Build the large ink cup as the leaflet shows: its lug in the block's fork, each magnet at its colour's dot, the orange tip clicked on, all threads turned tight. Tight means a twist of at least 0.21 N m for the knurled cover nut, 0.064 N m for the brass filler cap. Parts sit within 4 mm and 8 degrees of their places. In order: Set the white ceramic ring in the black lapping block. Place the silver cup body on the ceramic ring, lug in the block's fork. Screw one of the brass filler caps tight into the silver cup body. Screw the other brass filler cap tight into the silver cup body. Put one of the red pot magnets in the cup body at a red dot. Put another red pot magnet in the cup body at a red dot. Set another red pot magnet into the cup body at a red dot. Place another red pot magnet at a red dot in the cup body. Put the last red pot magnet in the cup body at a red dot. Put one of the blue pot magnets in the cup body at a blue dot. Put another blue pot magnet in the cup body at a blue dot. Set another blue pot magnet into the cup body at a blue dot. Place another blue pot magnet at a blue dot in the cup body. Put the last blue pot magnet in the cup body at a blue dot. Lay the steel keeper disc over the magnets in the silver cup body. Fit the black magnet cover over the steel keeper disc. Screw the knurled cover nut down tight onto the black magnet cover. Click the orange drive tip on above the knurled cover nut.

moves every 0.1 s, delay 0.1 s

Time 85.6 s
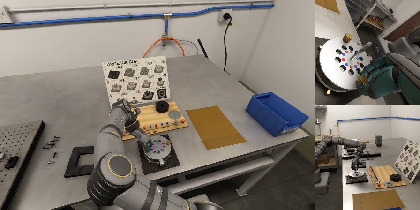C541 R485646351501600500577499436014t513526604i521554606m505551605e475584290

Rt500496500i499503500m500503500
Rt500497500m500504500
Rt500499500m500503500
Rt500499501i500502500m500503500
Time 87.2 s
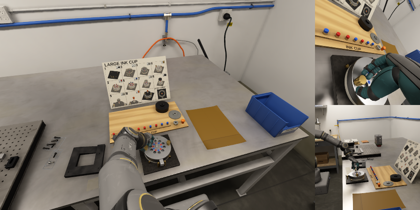C541 R487645351500600500557500582025t512521604i520559606m505558605e493561261

R502502500500446500500
R501502500500461500500
R501502501500473500500
R501500501500479501500
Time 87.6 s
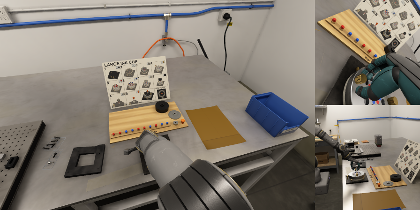C541 R487646350500600500489500599025t512521604i520559606m505558605e513550267

R501500501500481501500
R501500501500481500500
R501501501500481500500
R501501501500481500500
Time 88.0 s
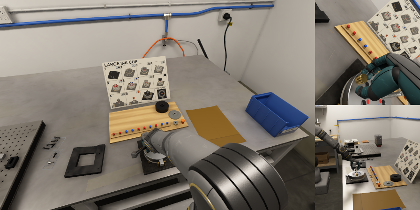C541 R487646351500600500466500594025t512521604i520559606m505558605e523548272

R502501501500481499500
R502500502500481499500i500499499
R501500502500481500500
R501499502500481501500
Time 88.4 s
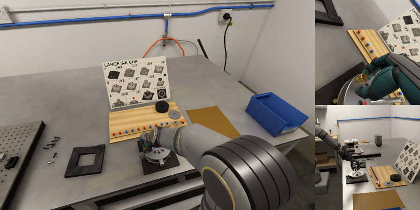C541 R487646351501600500445501584026t512521604i520559605m505558605e528548276

R500499502500480501500i500498500
R500499502500472500500
R500500502500458500500i500498500
R500499502501446500500
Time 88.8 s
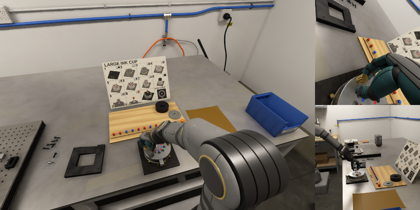C541 R487646351500600500424501565025t512521604i520558605m505558605e528548279

R500499503501439501500e490510541
R500500502500437501500
R500500502499437500500
R500500501499437500500i500501500
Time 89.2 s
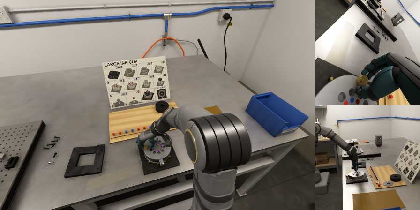C541 R487646352500600501400500498025t512521604i520557605m505558605e524551291

R499500500500437500500
R500500500500437500500t500504500i500495500m500496500
R499500500500437500500i500495500
R499500500499449500500t500504500i500495500m500495500
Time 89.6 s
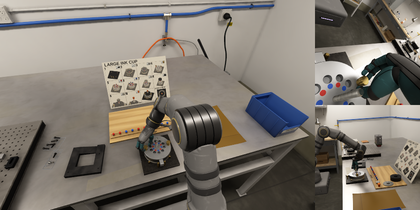C541 R487646352500600501424500436023t512521604i520557605m505557605e520558305

R499500500499470500500t500504500i500496500m500495500
hold
R501500500500497499500t500502499m500499499
Rt501509497i499495498m500496498
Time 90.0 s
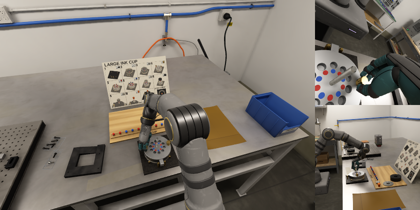C541 R486646351499600500460500408014t513525604i520552606m505552606e517563311

Rt502517494i498492497m500493496
Rt502518494i498491497m500492497
Ri498491497m499491497
R501499500500512500500t501511497i499493498m499494498
R501500500500532500500
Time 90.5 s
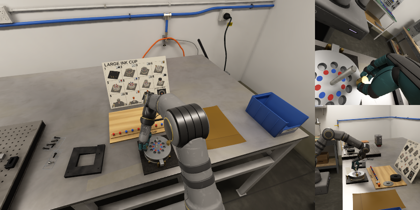C541 R486646351500600500460500408012t513527604i520551605m505552605e516563311

R501500500500550501500
R501500500500560501500i499494498
R502499500500563500500
R501499501500563500500t501514495i498493497m500494497
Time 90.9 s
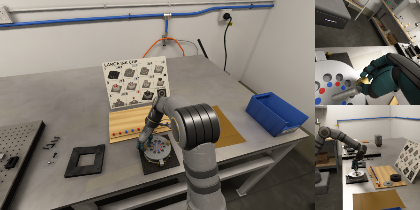C541 R486646351500600500428500431012t513527604i520551605m505552605e520558306

R501500501500563500500t502515494i498492497m500493497
R502500500500563500500t502516494m500492497
R502499500500563500500t502517494i499491497
R502500500500563500500m500491496
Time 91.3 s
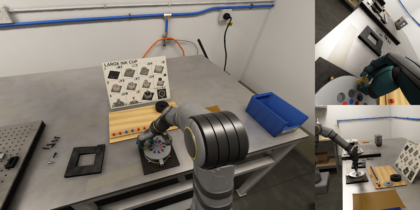C541 R486646351500600500401500510011t513528604i520551605m505552605e525551291

R501499500500554500500
R502499500501539500500
R502500500501526500500
R502500500500520500500t501514495
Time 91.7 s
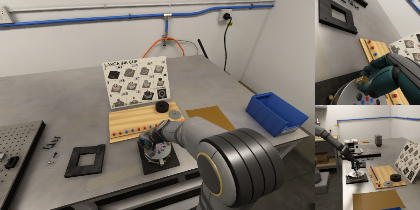C541 R487646351500600500428500570011t513528604i521551605m505552605e528548279

R501500500500518500500
R501500500500517499500
R501499500500517499500
R501499500500517500500t501513496m500491497
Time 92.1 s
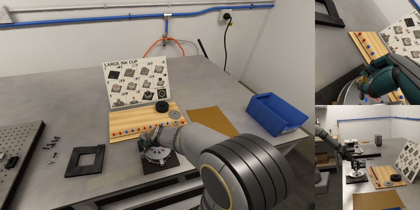C541 R487646351500600500445500584011t513529603i521552605m505552605e528548276

R501499500500518500500
R501499500500518500500
R501500501500518499500t501512496i497491497m500492496e482502491
R501500501500519499500t501511496i497492497
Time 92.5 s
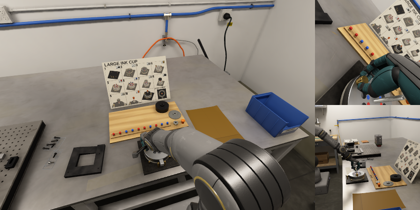C541 R486646351499600500467500594011t513528604i521552605m505553606e525548273

R501500501500519499500t501510497m500493497
R501500501500520499500
R502499501500531499500t501512496
R502499501500545499500i499491497
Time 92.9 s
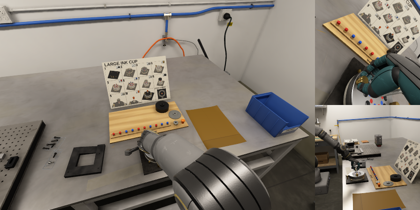C541 R486646351499600500490500599012t513528604i520552605m505552605e518549270

R501499501500557499500t501513495m500493497
R501500501499562500500
R501501500499563500500
R501500500499563500500
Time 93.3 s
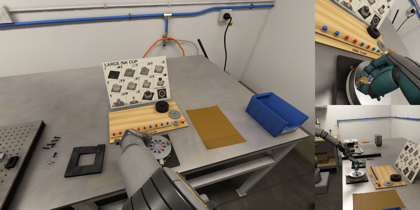C541 R486646351500600501540499591012t513527604i521551605m506552605e501555266

R500500500499563500500t501516494m499493497e456534523
R500500500499563500500t501517494
R501500500499563500500
R501500500499562500500t501517494i498492497e479530542
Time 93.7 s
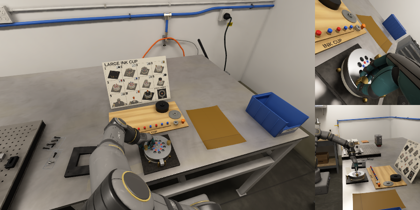C541 R486646351499600501596500528011t513527604i521550605m505551605e484567273

R501499501499562500500m500493497
R501499501499561500500t501515495i498493498m500494498
R501499501499546500500t501506498i499497499m500497499
R501499500499525500500t501500500i500501500m499500500
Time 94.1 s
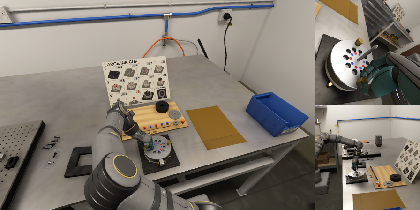C541 R486646352500600501589500454011t512527604i521550605m505551605e478578287

Rt501499500i500501500m500501500
Rt501498500i500502500m500502500
Rt500498500i500503500m500503500
Rt500497500i500504500m500504500
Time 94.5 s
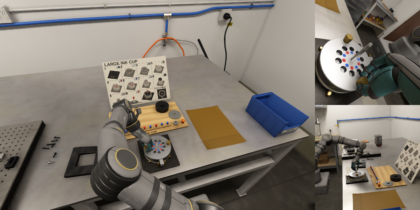C541 R486646351500600500577500436015t513524604i521552605m505552605e477580292

Rt500497500
R500499501500499501500t500498500i500503500m500503500
R501499501500483501500i500502500e501492490
R501500500500462500500i500502500
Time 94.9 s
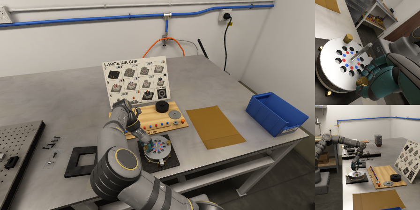C541 R486646351500600500577500436022t513522604i521555605m505556605e478580292

R501499499500446500500e505478463
R501499499500439500500
R501499500500437500500e519469457
R501499500501436499500t500499500i499500500
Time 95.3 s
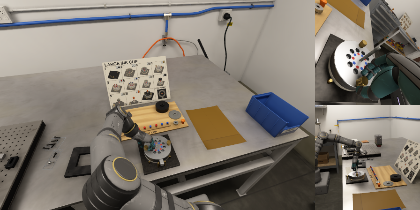C541 R486646351499600500597500475024t513521604i521558605m505558605e479574281

R501499500501436499500
R501499500501436500500e543465473
R501500500500436500500
R501500501500436500500
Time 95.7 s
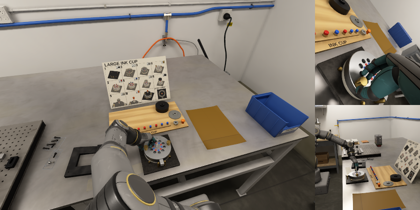C541 R486646352500600500587500549024t513521604i520558605m505558605e490562269

R501501500500436500500
R501501500500437500500
R501502499500449500500
R500502500500463500500
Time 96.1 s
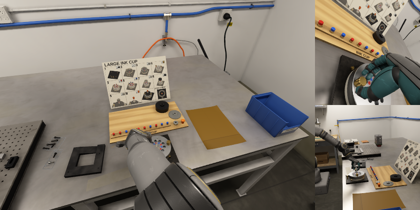C541 R487645352500600500517500598025t513521604i520558605m505558605e509552268

R500502500500474500500
R500500501500479500500
R501500501500480500500
R501500501500480500500
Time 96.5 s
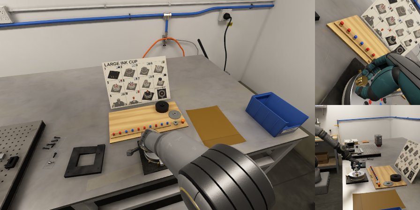C541 R486646351500600500481500598025t513521604i520558605m505558605e521549272

R502500501500481500500
R502500501500482500500
R502500501500482500500
R501500502500482500500
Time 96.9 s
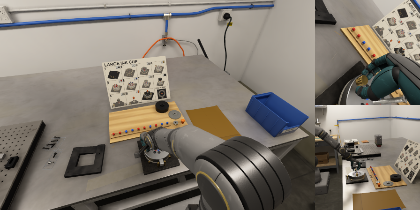C541 R486646351500600500456500590025t513521604i520558605m505558605e527548275

R500500502500483500500
R500499502500483500500
R500499501500483500500
R500499501500478501500
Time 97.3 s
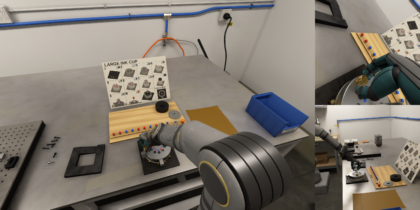C541 R487646351501600500438501579025t513521604i520558605m505558605e528548278

R500500501500464501500
R500500502500450500500
R500499502501440500500
R501500501500437500500
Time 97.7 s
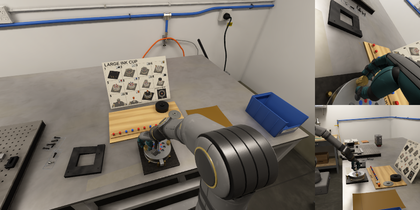C541 R486646352500600500413501549025t513521604i520558605m505558605e527549284

R501500501500437501500
R501500501499437500500
R501500500499437500500
R501500500499437500500t500503500i500497500m500497500
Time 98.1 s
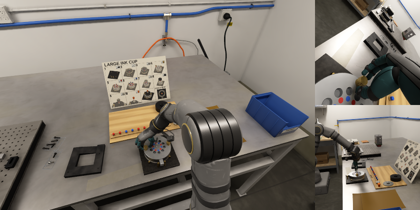C541 R486646352500600501401500484025t513521604i520558605m505558605e523554298

R500500500500437500500t500504500i500496500m500496500
R500500500500444500500m500496500
R500500500500463500500t500503500i500496500m500496500
Rt500503500i500496500m500497500
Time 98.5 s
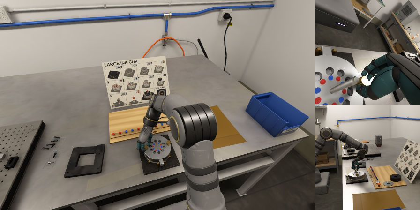C541 R486646352500600501447500415018t513524604i520554605m505554605e519562310

hold
Rt500499500i500499500m501500500
R501500501500500500500t501507498i499497499m500496498
Rt501515496i499493498m500493497
Rt502518494i499491497m499491496
hold
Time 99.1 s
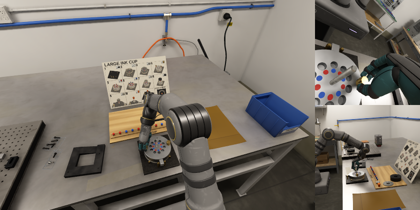C541 R486646352500600500460500408012t513527604i520552605m505552605e518563312

Rt502517494i498490497m500489496
R501500500500515500500
R501500500500536500500m500490496
R502500500500553500500t501516494
R502500500500561500500t501515495i499491497m499491497
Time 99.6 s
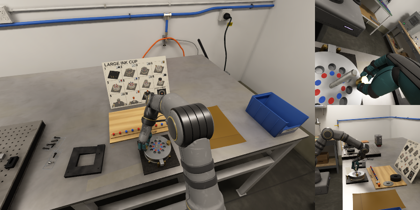C541 R486646352500600500446500416011t513527604i520551605m506551605e519561310

R502500500499564500500t501514495i499492497m499492497
R502500500499564500500t501513496
R502500500500564500500i499493498m500493497
R502500500500564500500t502512496
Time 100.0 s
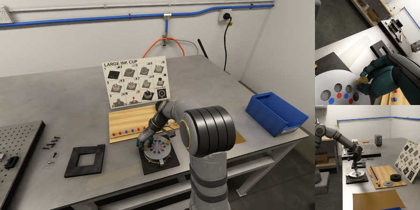C541 R486646352500600500403500475011t513527604i520551605m505551605e524554299

R502500500500564500500
R502500499500563500500t501511496
R502500499500553500500t501511497i498494498
R502500499500538500500
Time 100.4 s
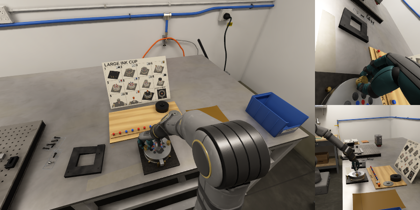C541 R486646352501600500413501550011t513527604i521551605m505551605e527549283

R502500500500525500500
R502500500500519500500
R501500500500518500500
R501500500500518500500
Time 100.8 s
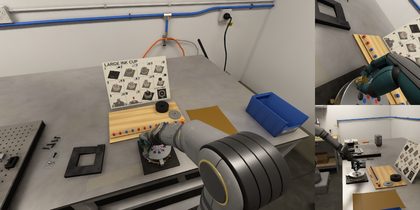C541 R487646351500600500438501579012t513528604i520553606m505552605e528548278

R501500500500518500500t500509497i498492497m500493497
R501500500500517500500
R501500500500518500500e486501490
R501500500500518500500t501510497
